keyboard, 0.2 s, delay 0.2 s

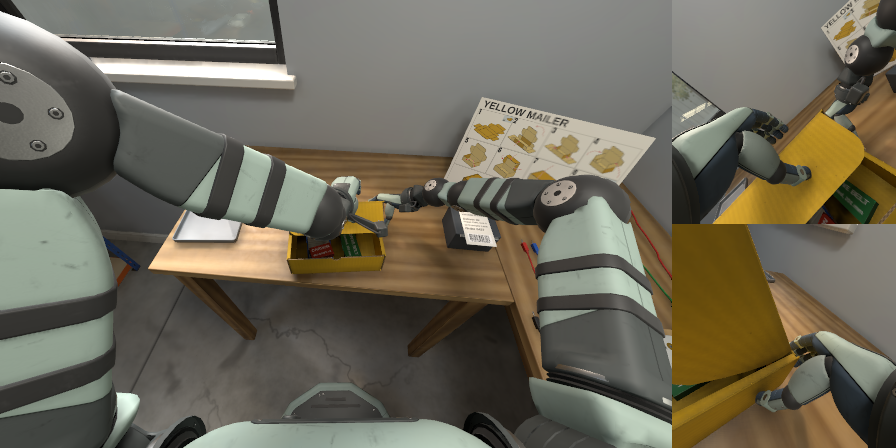R 112 574 471, -43 87 -25, -51 -1 86, 59, tips 13 3 104, 18 76 105, 3 75 105, -11 76 103. L 42 413 381, 22 92 31, -12 34 -93, 55, tips 12 -5 104, 17 -73 105, 4 -73 105, -10 -74 102. Base. Head -1 52. Camera 624, 0 78 62, 100 0 0

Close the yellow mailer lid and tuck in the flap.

R> d1 L> f20 w8 i2
